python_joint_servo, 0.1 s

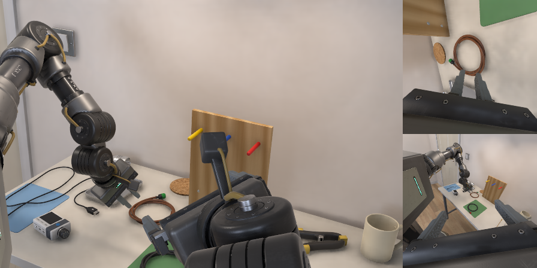R joints 78 43 -32 128 -60 28 -99, 395 -85 451, -7 94 -34, 92 20 35, 110. L joints -40 107 -2 131 -40 -53 -113, 377 565 67, 46 41 -79, -71 -36 -61, 24. Torso joints 714. Camera 269 -623 791, 22 89 -41, 97 -22 4
right.servo_j([1.366, 0.759, -0.555, 2.226, -1.042, 0.495, -1.723])
right.gripper.move(0.110)
left.servo_j([-0.691, 1.865, -0.032, 2.287, -0.705, -0.926, -1.979])
left.gripper.move(0.024)
torso.move(0.714)

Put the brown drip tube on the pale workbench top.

right.servo_j([1.368, 0.758, -0.555, 2.227, -1.043, 0.494, -1.722])
left.servo_j([-0.510, 1.939, -0.131, 2.351, -0.807, -0.860, -1.858])
